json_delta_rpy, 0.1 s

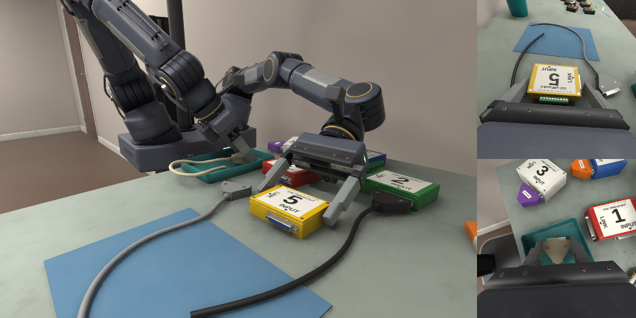R 468 -72 822, 14 57 -81, 98 -21 2, 54. L 704 -151 821, 10 -84 -53, -99 -12 0, 110. Camera 964 -428 1007, -79 54 -31, 57 82 -2

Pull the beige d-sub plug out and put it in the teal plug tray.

{"right": {"grip": 0.62}}
